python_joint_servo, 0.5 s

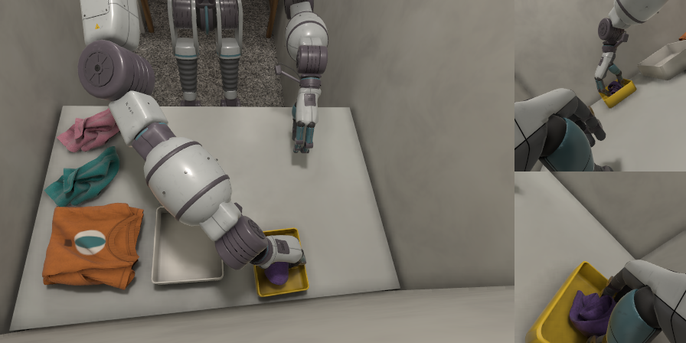R joints 71 4 -65 44 82 -54 -68, 840 125 31, 19 -1 -98, 3 100 -1, 41, tips 22 29 153, 30 92 154, 6 89 154. L joints -12 19 2 133 12 -49 7, 488 250 74, 37 -4 -93, -92 10 -37, 42, tips 21 -27 153, 30 -89 155, 6 -89 155. Torso joints 549. Base. Camera 910 -46 822, -40 18 -90, 15 98 13
right.servo_j([1.244, 0.076, -1.142, 0.763, 1.437, -0.948, -1.187])
right.gripper.move(0.041)
right.move_thumb(0.022, 0.029, 0.153)
right.move_index(0.030, 0.092, 0.154)
right.move_middle(0.006, 0.089, 0.154)
left.servo_j([-0.202, 0.337, 0.031, 2.313, 0.217, -0.863, 0.131])
left.gripper.move(0.042)
left.move_thumb(0.021, -0.027, 0.153)
left.move_index(0.030, -0.089, 0.155)
left.move_middle(0.006, -0.089, 0.155)
torso.move(0.549)
base.move(0.000, 0.000, 0.000)

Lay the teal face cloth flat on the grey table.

right.servo_j([1.263, 0.090, -1.171, 0.793, 1.455, -0.949, -1.155])
right.move_index(0.030, 0.093, 0.154)
right.move_middle(0.006, 0.088, 0.154)
left.servo_j([-0.203, 0.337, 0.031, 2.312, 0.216, -0.863, 0.130])
